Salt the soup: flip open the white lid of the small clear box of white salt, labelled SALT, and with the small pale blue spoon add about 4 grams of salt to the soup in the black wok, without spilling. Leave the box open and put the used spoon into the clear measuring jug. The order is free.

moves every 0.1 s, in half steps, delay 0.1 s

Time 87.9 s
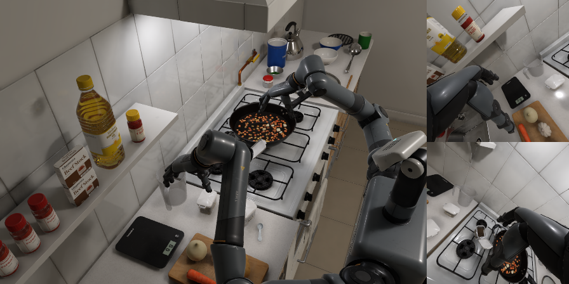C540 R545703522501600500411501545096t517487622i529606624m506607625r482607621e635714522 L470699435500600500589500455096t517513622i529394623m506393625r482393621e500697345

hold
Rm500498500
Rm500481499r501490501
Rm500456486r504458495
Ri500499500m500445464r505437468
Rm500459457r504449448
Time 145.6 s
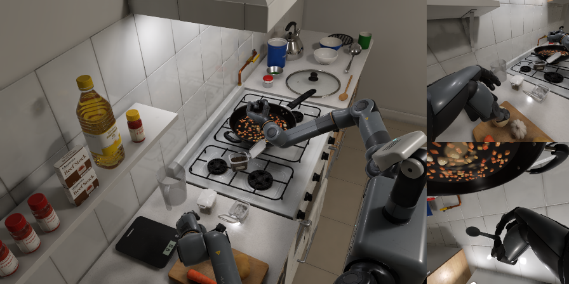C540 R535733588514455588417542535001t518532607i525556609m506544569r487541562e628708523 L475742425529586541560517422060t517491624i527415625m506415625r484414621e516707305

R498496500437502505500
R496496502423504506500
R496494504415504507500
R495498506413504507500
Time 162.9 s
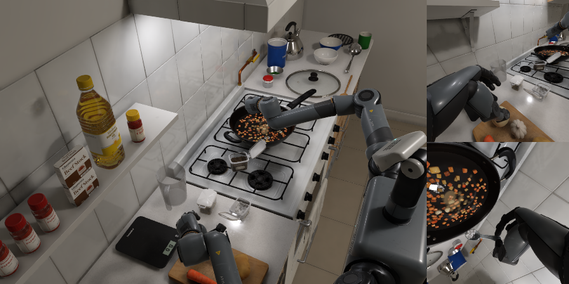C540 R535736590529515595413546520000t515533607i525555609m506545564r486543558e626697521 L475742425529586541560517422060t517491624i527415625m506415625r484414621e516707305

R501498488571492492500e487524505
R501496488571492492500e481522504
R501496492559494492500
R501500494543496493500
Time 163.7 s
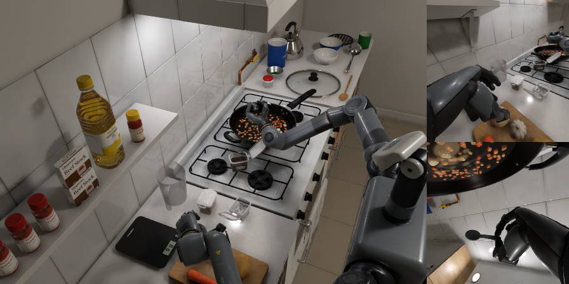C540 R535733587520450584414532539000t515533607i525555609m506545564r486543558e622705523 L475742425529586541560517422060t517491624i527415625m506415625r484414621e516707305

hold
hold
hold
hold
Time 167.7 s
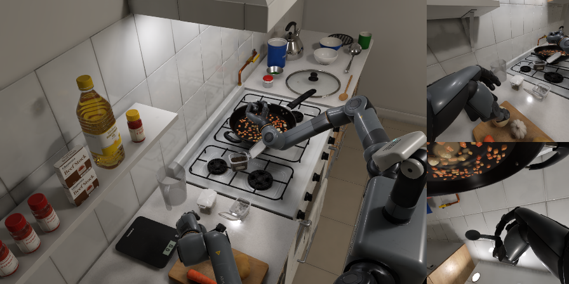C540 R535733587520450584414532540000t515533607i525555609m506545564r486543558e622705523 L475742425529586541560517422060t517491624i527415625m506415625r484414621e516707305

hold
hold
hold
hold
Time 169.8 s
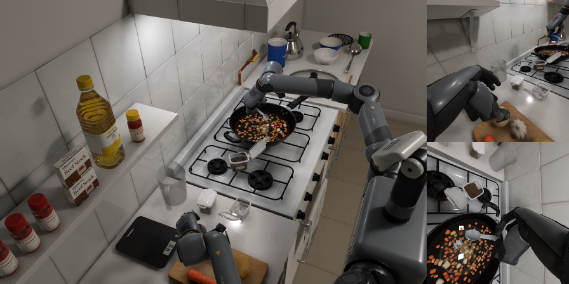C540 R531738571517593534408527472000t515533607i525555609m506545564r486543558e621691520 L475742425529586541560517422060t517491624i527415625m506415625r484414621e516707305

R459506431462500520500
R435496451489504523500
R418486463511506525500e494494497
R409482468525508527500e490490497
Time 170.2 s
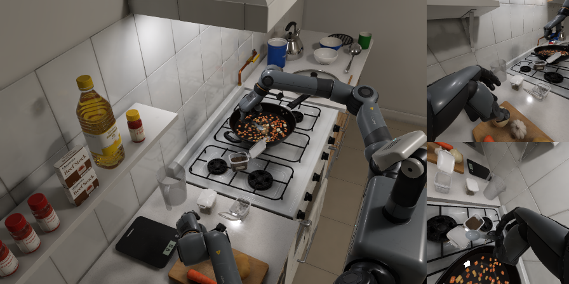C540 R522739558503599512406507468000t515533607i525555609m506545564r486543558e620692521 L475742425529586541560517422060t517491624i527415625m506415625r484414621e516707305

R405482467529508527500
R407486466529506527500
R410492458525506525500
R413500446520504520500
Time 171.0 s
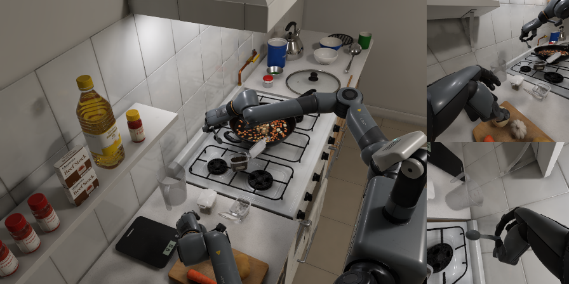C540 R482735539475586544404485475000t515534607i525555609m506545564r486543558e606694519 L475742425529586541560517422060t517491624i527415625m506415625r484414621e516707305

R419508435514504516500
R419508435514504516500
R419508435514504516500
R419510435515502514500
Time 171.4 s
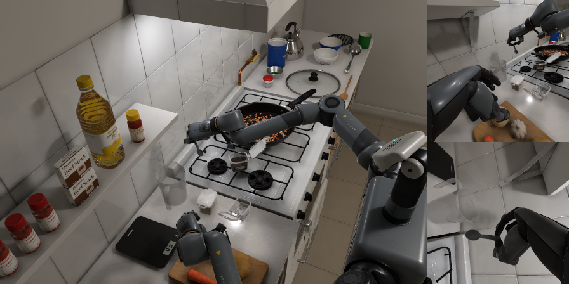C540 R463737525467577554406478475000t515534607i525555609m506545564r486543558e591700516 L475742425529586541560517422060t517491624i527415625m506415625r484414621e516707305

R420510437515502514500
R424514445515504514500e429536450
R435530469511502509500e441536451 Le500498500
R449544490505500507500e454540459
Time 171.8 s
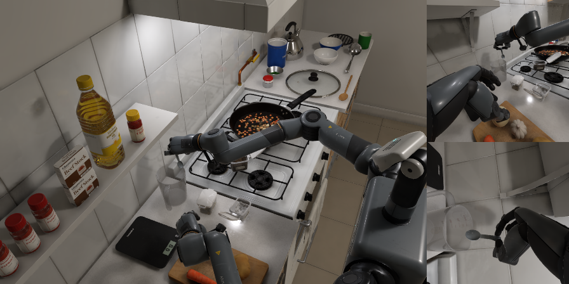C540 R445739512462568563408471475000t515534607i525555609m506545564r486543558e574708506 L475742425529586541560517422060t517491624i527415625m506415625r484414621e516707305

R465554506e467538468
R481558512502500502500
R493556507502500500500
R500552502
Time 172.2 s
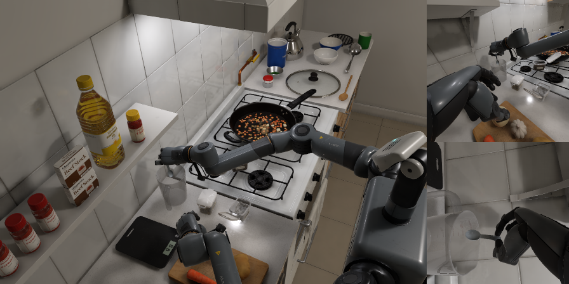C540 R436751512460565565408470474000t515534607i525555609m506545564r486543558e566718498 L475742425529586541560517422060t517491624i527415625m506415625r484414621e516707305

R500540502
R500532500
R502516500
hold
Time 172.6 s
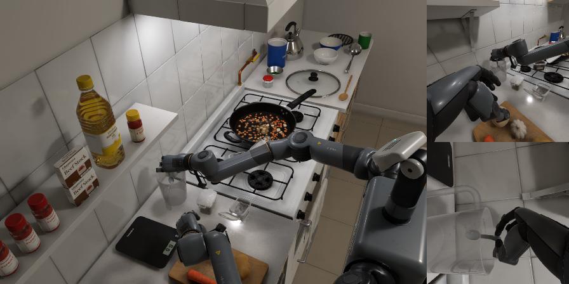C540 R436759512460565565408470474000t515534607i525555609m506545564r486543558e566722497 L475742425529586541560517422060t517491624i527415625m506415625r484414621e516707305

hold
hold
hold
hold
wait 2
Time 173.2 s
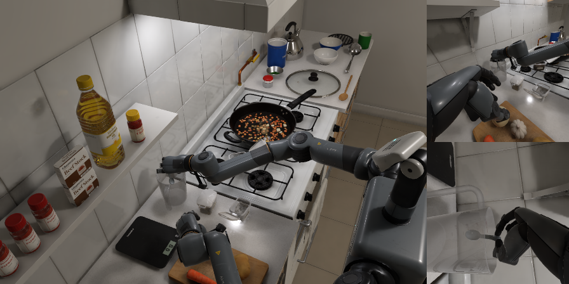C540 R436759512460565565408470474000t515534607i525555609m506545564r486543558e566723497 L475742425529586541560517422060t517491624i527415625m506415625r484414621e516707305

hold
R500500500m500500499r500500499
Rt503506497i500496496m500499501r500499501
Rt502501499i500502498m500499506r500499505
Rt502497501i501508500m500499507
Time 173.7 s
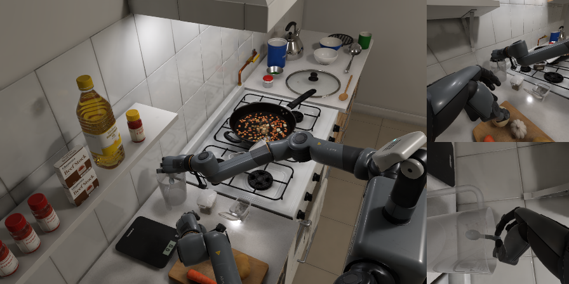C540 R436759512460565565408470474000t515534607i525555609m506545564r487542557e566723497 L475742425529586541560517422060t517491624i527415625m506415625r484414621e516707305

Rt502495501i501508500m500500506r500499506
Rm500500506r500499505
Rt500498500r500499504
hold
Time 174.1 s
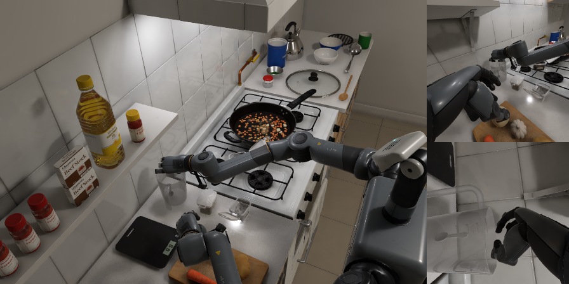C540 R436759512460565565408470474007t518530608i525563609m506544572r487541565e566723497 L475742425529586541560517422060t517491624i527415625m506415625r484414621e516707305

R500498500
R504484498i500499500
R511464495t500498500i500502500
R521446490t500492500i501507500
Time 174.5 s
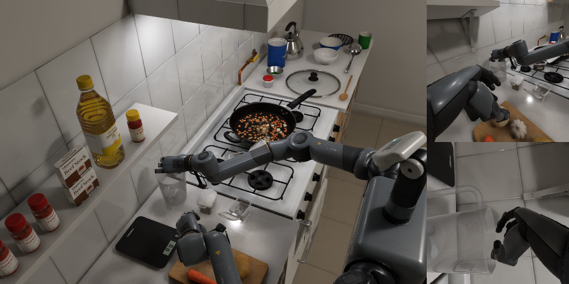C540 R437757511460565565408470474008t517529608i525563609m506544575r487540567e567720498 L475742425529586541560517422060t517491624i527415625m506415625r484414621e516707305

R532436483t500488501i501513500e525454533
R551440475t500488502i501513502
R572452466t500491502
R583460459
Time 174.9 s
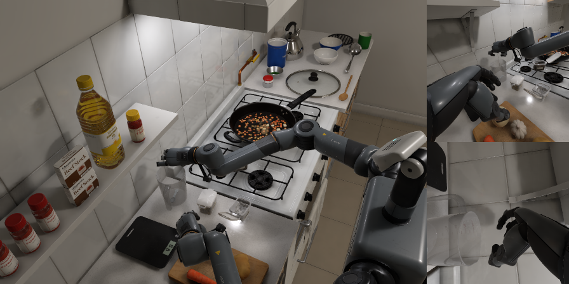C540 R446745507460565565408470474027t517517609i527577610m506544575r487540567e576712507 L475742425529586541560517422060t517491624i527415625m506415625r484414621e516707305

R585464457t500498500e558472543
R574472464e547474529
R557480472e532482518
R530490483e519488510
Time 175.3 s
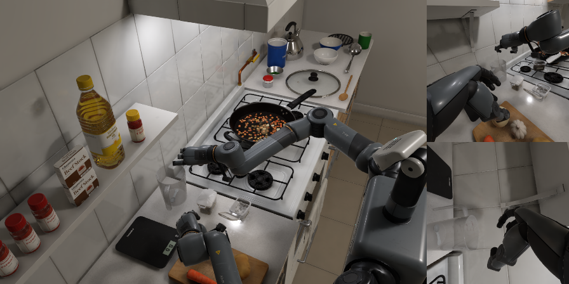C540 R461738499460565565409469474031t517514609i527579611m506544575r487540567e585708513 L475742425529586541560517422060t517491624i527415625m506415625r484414621e516706305

R509496495e508496505
Re500500500
R498502500500500500500
R500500500
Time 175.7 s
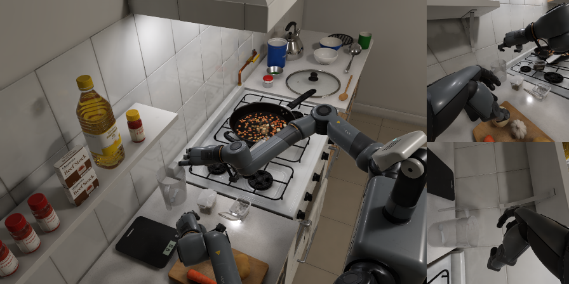C540 R465737497460565565408470474031t517514609i527579611m506544575r487540567e587707514 L475742425529586541560517422060t517491624i527415625m506415625r484414621e516707305

hold
hold
hold
hold
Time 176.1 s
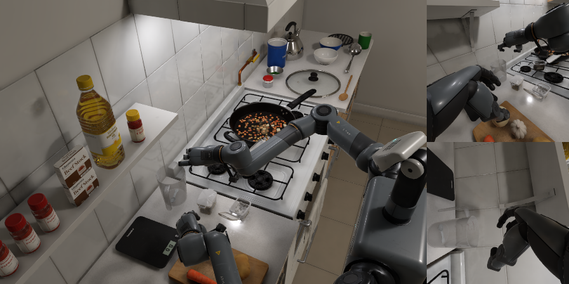C540 R466737497460565565408470474031t517514609i527579611m506544575r487540567e587707515 L475742425529586541560517422060t517491624i527415625m506415625r484414621e516707305

hold
hold
hold
hold
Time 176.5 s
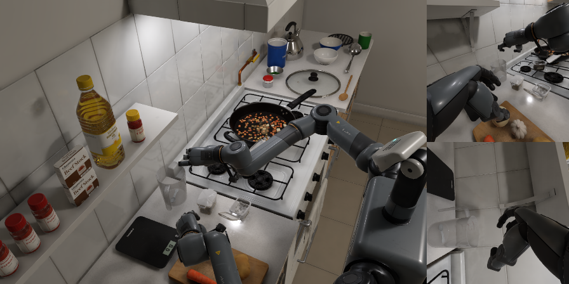C540 R465737497460565565408470474031t517514609i527579611m506544575r487540567e587707514 L475742425529586541560517422060t517491624i527415625m506415625r484414621e516707305

hold
hold
hold
hold
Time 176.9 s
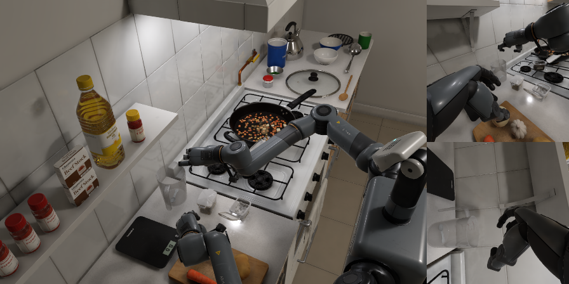C540 R465737497460565565408470474031t517514609i527579611m506544575r487540567e587707514 L475742425529586541560517422060t517491624i527415625m506415625r484414621e516707305

done
